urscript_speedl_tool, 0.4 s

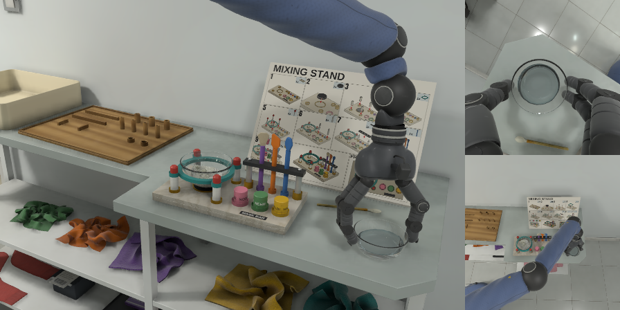R 296 474 745, 0 98 -18, -100 0 -2, 97, tips 0 -67 176, 15 53 178, -15 51 178. Base. Camera 518, 1 40 92, 100 -3 0

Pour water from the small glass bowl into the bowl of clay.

speedl(in_tool([0.001, 0.002, -0.014, 0.00, 0.00, 0.00]), a=5)
rq_move(129)
set_thumb([0.000, 0.044, -0.002])
set_index([0.000, -0.045, -0.005])
set_middle([0.000, -0.048, -0.005])
set_base([0.000, 0.000, 0.000])
